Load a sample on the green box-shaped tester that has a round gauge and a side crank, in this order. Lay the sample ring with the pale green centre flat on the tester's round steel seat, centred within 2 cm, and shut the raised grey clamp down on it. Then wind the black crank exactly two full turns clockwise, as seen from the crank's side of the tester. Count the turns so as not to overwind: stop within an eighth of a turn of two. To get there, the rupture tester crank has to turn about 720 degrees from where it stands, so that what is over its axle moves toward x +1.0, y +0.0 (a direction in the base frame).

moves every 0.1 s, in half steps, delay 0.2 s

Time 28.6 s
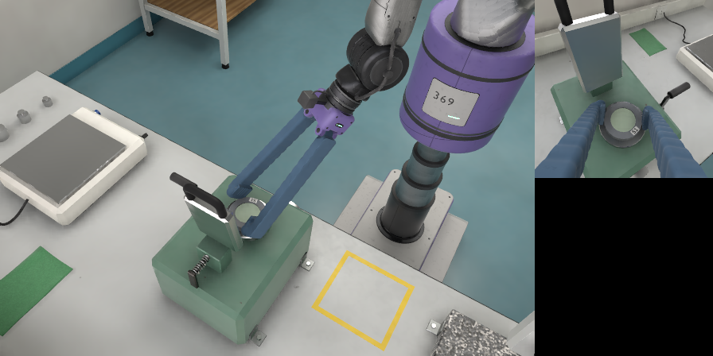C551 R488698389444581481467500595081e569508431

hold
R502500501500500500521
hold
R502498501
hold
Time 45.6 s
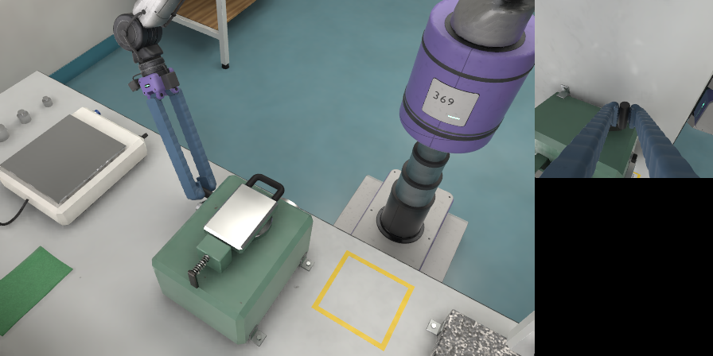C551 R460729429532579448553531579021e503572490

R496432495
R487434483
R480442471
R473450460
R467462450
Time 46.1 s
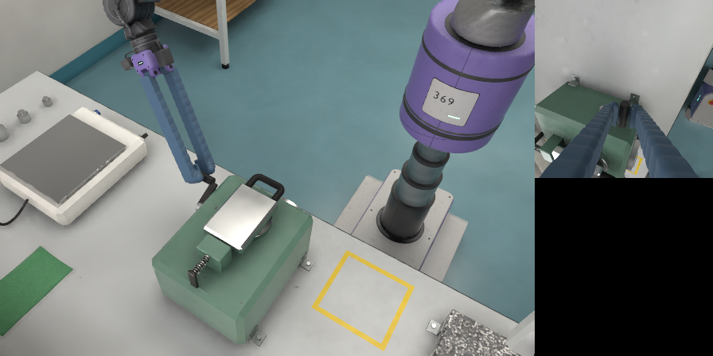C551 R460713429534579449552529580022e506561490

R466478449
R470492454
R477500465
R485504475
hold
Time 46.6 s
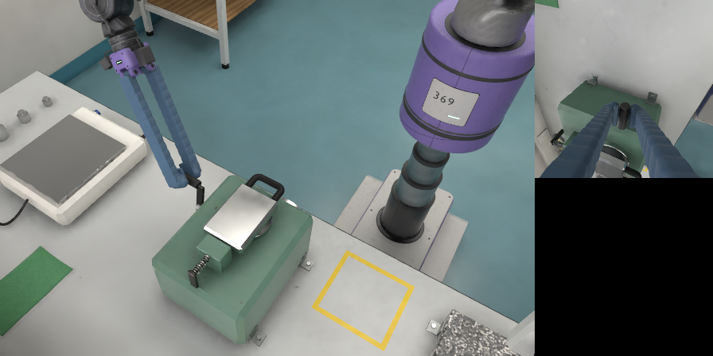C551 R452705418534579449552529580022e506563484

R497502493
hold
hold
R501502498500500500540
R501502498500500500540
R501502498499500502540
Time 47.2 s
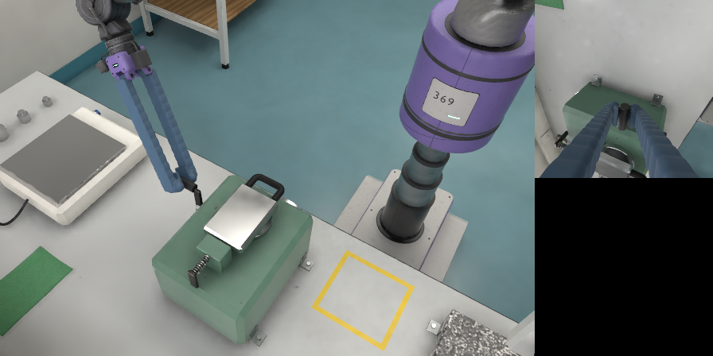C551 R451706416534579448552530580021e506565482

R502496501499500502540
R501494503500500500529
hold
R501494503
R497472512
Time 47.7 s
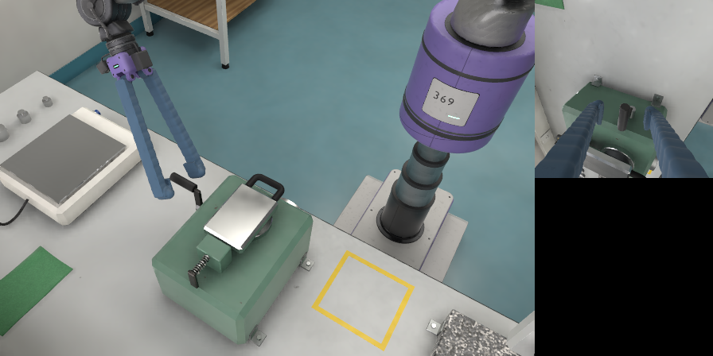C551 R451706415533579448552530580090e506565482

R495448523
R499428532
R508420537
R515420537500500500500
R522428537
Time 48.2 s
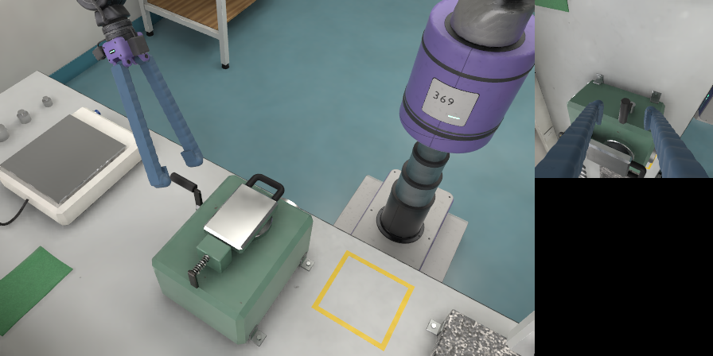C551 R450697419533579448552530580090e508559485

R525438532
R527446528
R528456524
R524464519
R513480510
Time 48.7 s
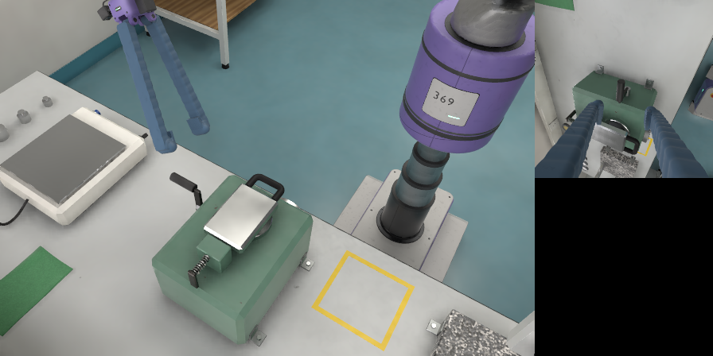C551 R455679428532579448553531579090e515542491

hold
hold
hold
hold
hold
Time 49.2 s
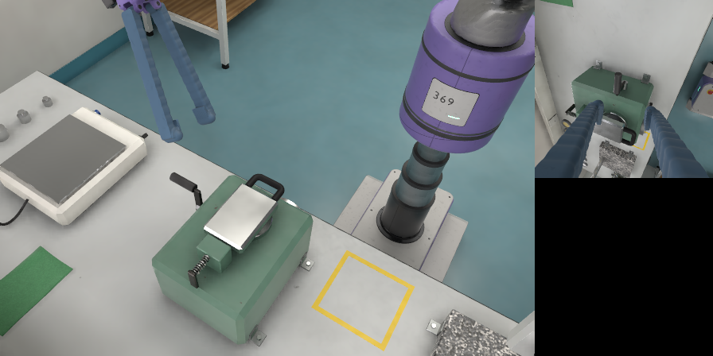C551 R458675431533579448552530580090e517538492

R502498501
R503498502
hold
hold
hold
hold
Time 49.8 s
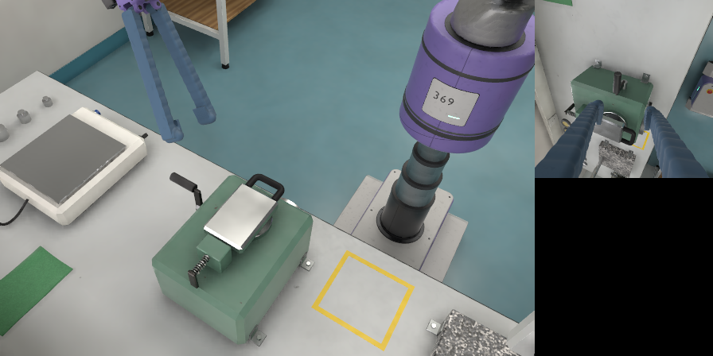C551 R459675431533579448552530580090e517538492

hold
hold
hold
hold
hold
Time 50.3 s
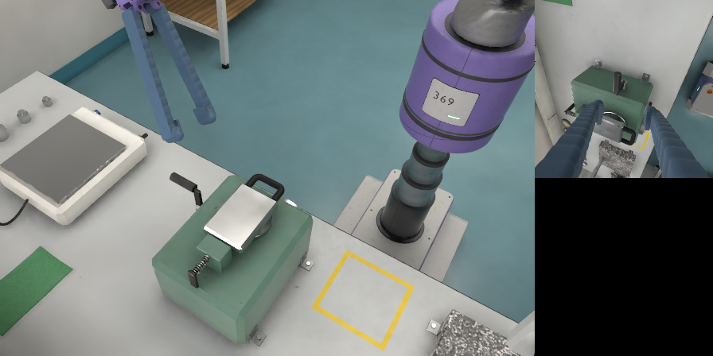C551 R459675431533579448552530580090e517538492

hold
hold
hold
hold
hold
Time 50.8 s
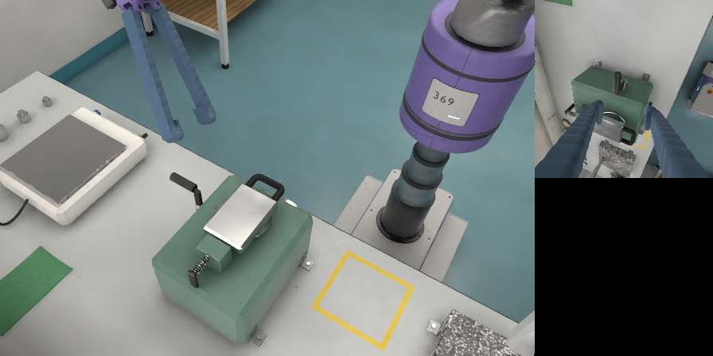C551 R459675431533579448552530580090e517538492

done
